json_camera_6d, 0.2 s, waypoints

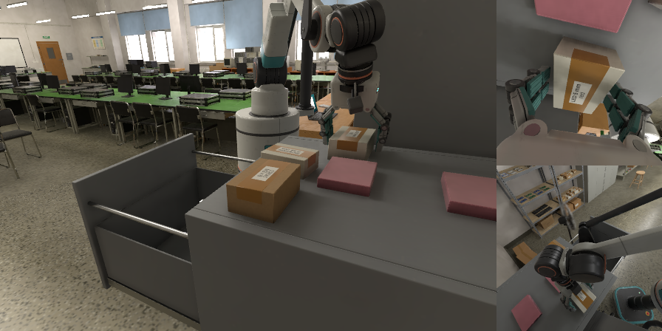R 245 -61 662, 22 74 64, -86 -17 48, 104. Camera 569, -3 -92 -38
{"arm": {"position": [0.245, -0.061, 0.662], "rotation": [-0.461, 0.656, -0.598, -0.861, -0.167, 0.481], "gripper": 0.104}}

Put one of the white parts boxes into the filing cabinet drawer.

{"arm": {"position": [0.245, -0.061, 0.663], "rotation": [-0.462, 0.656, -0.598, -0.860, -0.167, 0.481], "gripper": 0.077}}
